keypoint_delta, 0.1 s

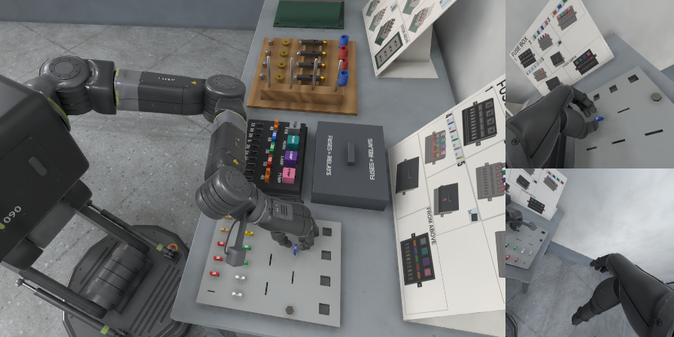R -283 333 26, 0 100 0, 90 0 -43, 96, tips 15 -12 123, 21 106 124, 4 106 125, -13 107 122, -28 104 102. L 50 623 262, 12 99 1, -99 12 0, 13, tips 15 -33 125, 24 -61 126, 6 -61 125, -9 -40 66, -21 -39 59. Base. Camera 655, -5 81 59, 100 6 0

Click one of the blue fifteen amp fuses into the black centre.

R500500500500500500500500500 L506500500494499501485502492t500500500i500500500m500500500r500500500l500501499 B500500500
